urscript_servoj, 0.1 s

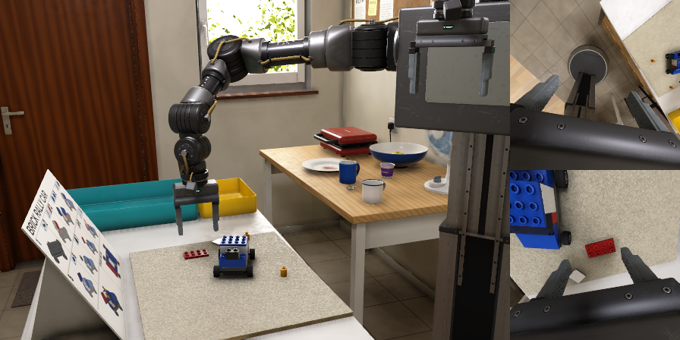R joints 87 78 -121 92 -55 -2 -125, 364 -601 93, 0 1 -100, 75 -66 -1, 80. L joints 139 0 -96 120 -56 38 -140, 316 -15 465, 0 0 -100, 0 -100 0, 110. Torso joints 899. Base. Camera 1257 219 560, -79 -56 -25, -57 82 -3
servoj([1.5103, 1.3606, -2.1169, 1.6129, -0.9682, -0.0312, -2.1739]) # right
rq_move(69) # right
servoj([2.4278, 0.0032, -1.6804, 2.1026, -0.9731, 0.6636, -2.4504]) # left
rq_move(0) # left
set_torso([0.899])
set_base([0.000, 0.000, 0.0000])

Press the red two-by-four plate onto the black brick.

servoj([1.4186, 1.3352, -2.1426, 1.5123, -0.8525, 0.0005, -2.2666]) # right
servoj([2.4276, 0.0042, -1.6802, 2.1045, -0.9730, 0.6632, -2.4497]) # left
set_base([0.000, 0.000, 0.0003])
